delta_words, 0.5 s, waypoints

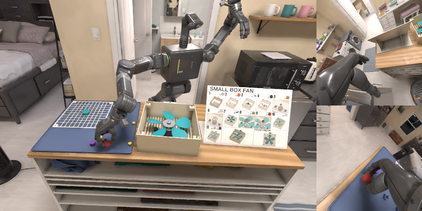R -225 589 577, 0 100 0, -97 0 -25, 23, tips 15 27 124, 24 66 126, 7 65 125, -10 41 57, -21 40 52. L 505 198 1160, 0 100 0, -39 0 92, 96, tips 15 12 123, 21 -106 124, 4 -106 125, -13 -107 122, -28 -104 102. Base. Camera 640, 2 55 84, 100 -3 0

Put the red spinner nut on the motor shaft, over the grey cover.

R right 53 up 57 away 22 ccw 37 close 15t501511498i499493498m499495498r499501499l500501499 L away 1 B500500500
